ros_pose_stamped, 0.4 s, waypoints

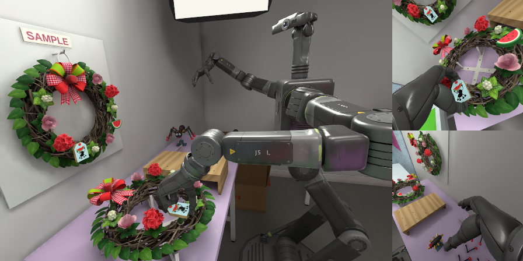R 499 -290 377, -21 43 -88, 90 43 0, 96, tips 15 -12 123, 21 106 124, 4 106 125, -13 107 122, -28 104 102. L 369 525 63, 0 0 -100, -100 1 0, 58, tips 15 -10 124, 24 -82 125, 6 -82 125, -10 -42 56, -22 -41 51. Base. Camera 170 911 404, 31 -91 -27, -95 -30 -7
right_pose: {position: {x: 0.4994, y: -0.2901, z: 0.3770}, orientation: {x: -0.515, y: -0.820, z: -0.132, w: 0.210}}
right_gripper: {position: 0.0960}
right_thumb: {thumb_x: 0.0150, thumb_y: -0.0120, thumb_z: 0.1231}
right_index: {index_x: 0.0211, index_y: 0.1056, index_z: 0.1242}
right_middle: {middle_x: 0.0040, middle_y: 0.1063, middle_z: 0.1253}
right_ring: {ring_x: -0.0125, ring_y: 0.1067, ring_z: 0.1216}
right_little: {little_x: -0.0281, little_y: 0.1044, little_z: 0.1022}
left_pose: {position: {x: 0.3686, y: 0.5251, z: 0.0626}, orientation: {x: 0.702, y: -0.712, z: 0.001, w: 0.001}}
left_gripper: {position: 0.0577}
left_thumb: {thumb_x: 0.0152, thumb_y: -0.0096, thumb_z: 0.1244}
left_index: {index_x: 0.0237, index_y: -0.0824, index_z: 0.1255}
left_middle: {middle_x: 0.0061, middle_y: -0.0822, middle_z: 0.1250}
left_ring: {ring_x: -0.0101, ring_y: -0.0421, ring_z: 0.0562}
left_little: {little_x: -0.0218, little_y: -0.0414, little_z: 0.0511}
base: {forward: 0.0000, left: 0.0000, turn_left: 0.000}

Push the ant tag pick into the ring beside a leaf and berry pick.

right_pose: {position: {x: 0.4990, y: -0.2902, z: 0.3772}, orientation: {x: -0.517, y: -0.820, z: -0.131, w: 0.209}}
left_pose: {position: {x: 0.3680, y: 0.5243, z: 0.0589}, orientation: {x: 0.701, y: -0.713, z: -0.001, w: 0.000}}
left_gripper: {position: 0.0427}
left_thumb: {thumb_x: 0.0172, thumb_y: -0.0326, thumb_z: 0.1214}
left_index: {index_x: 0.0227, index_y: -0.0715, index_z: 0.1245}
left_middle: {middle_x: 0.0061, middle_y: -0.0712, middle_z: 0.1230}
left_ring: {ring_x: -0.0102, ring_y: -0.0427, ring_z: 0.0561}
left_little: {little_x: -0.0214, little_y: -0.0414, little_z: 0.0510}
base: {forward: 0.0004, left: 0.0003, turn_left: 0.000}
